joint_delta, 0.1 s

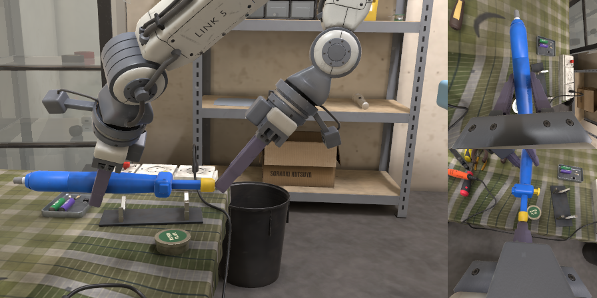R joints -23 40 128 28 -26 -10, 739 -46 550, 62 4 -79, 6 -100 0, 0. L joints -11 67 62 52 31 160, 928 -40 537, 38 -49 -79, 6 -84 55, 31. Torso joints 387. Camera 696 609 780, 6 -96 -26, -100 -7 1

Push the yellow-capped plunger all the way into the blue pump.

R517523421525537454501 L498496514506502492490
